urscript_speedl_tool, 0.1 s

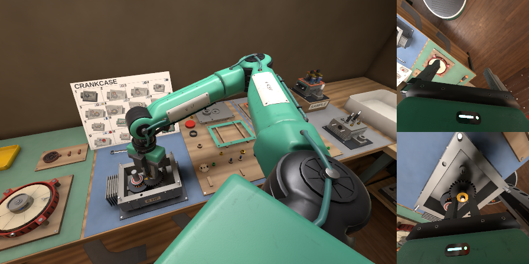R -163 505 342, -3 99 -10, 93 -1 -38, 26. L -517 170 -49, 0 100 0, -66 0 -75, 110. Base. Head -49 42. Camera 598, 0 68 74, 100 0 0

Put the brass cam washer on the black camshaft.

speedl(in_tool([0.000, -0.002, 0.037, 0.00, 0.00, 0.00]), a=5) # right
rq_move(255) # right
speedl(in_tool([0.000, 0.000, 0.000, 0.00, 0.00, 0.00]), a=5) # left
rq_move(0) # left
set_base([0.000, 0.000, 0.00])
set_head([0.00, 0.00])
